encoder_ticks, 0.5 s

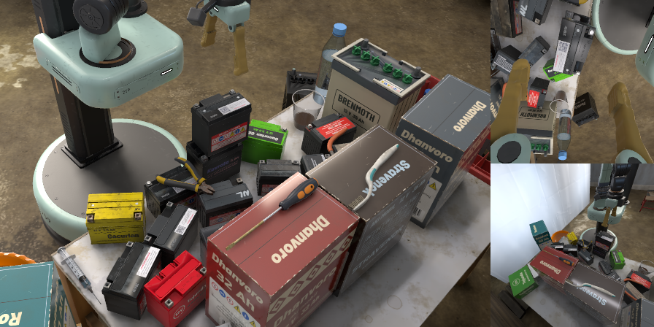R joints -29 7 101 0 72 127, 287 124 336, 0 -1 -100, -99 15 0, 100. Torso joints 349. Camera 898 -480 915, -46 52 -72, 70 71 7
1719,2129,3192,2043,2871,3497,100,349

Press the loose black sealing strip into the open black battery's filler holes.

done
